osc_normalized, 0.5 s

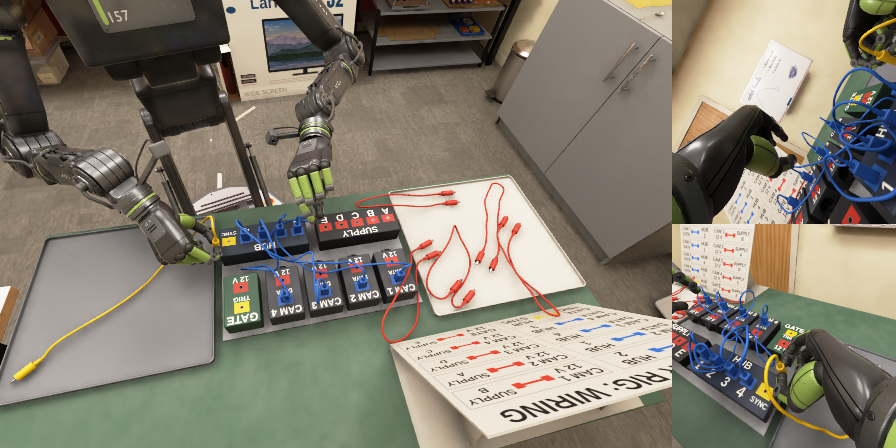R 463 -33 81, 7 57 -82, 100 -7 3, 2, tips 18 33 107, 21 55 109, 7 45 63, -10 43 56, -22 42 51. L 517 150 159, 76 -6 -65, -49 61 -63, 12, tips 15 -27 124, 15 -66 125, 6 -43 74, -10 -41 66, -21 -39 59. Base. Camera 828 14 625, -49 29 -82, 44 90 5

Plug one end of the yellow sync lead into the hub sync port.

[-0.106, 0.126, 0.011, 0.265, -0.070, -0.475, 1.00, -0.008, 0.017, -0.005, 0.002, -0.007, 0.000, 0.000, 0.000, 0.000, 0.000, 0.000, 0.000, 0.000, 0.000, 0.000, 0.000, 0.003, -0.001, 0.000, 0.000, 0.000, 0.74, 0.000, 0.000, 0.000, 0.000, 0.000, 0.000, 0.000, 0.000, 0.000, 0.000, 0.000, 0.000, 0.000, 0.000, 0.000, 0.000, 0.000, 0.000]
